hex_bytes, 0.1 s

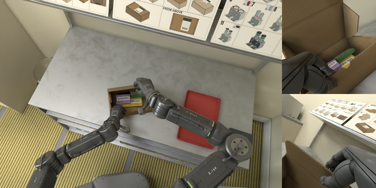R -1 856 395, -37 87 33, -29 -44 85, 10, tips 13 26 105, 18 48 106, 3 49 105, -11 49 102, -23 51 92. L -70 1043 335, 26 93 25, 3 25 -97, 0, tips 14 -30 104, 21 -41 105, 4 -40 102, -10 -37 102, -23 -39 91. Base. Camera 1829, 2 92 39, 100 -2 0

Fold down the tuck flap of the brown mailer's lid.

800800800800800800FFD8008118008007EB8028007EC8018007EC8008007EC800800800800800800800FFF800800800800800800800800800800800800800800800800800800
